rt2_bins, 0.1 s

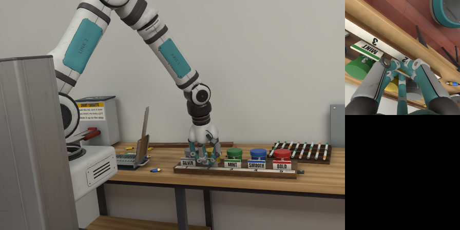R 499 -255 44, 23 -1 -97, 32 94 7, 10, tips 0 -13 145, 7 -3 142, 8 8 144, -9 11 145, -14 -3 145. Base. Camera -590 -599 427, 91 38 -18, 37 -92 -9

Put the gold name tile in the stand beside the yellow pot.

0 128 127 128 128 127 128 223 128 122 129 134 126 130 132 133 130 125 133 130 122 126 130 128 128 128
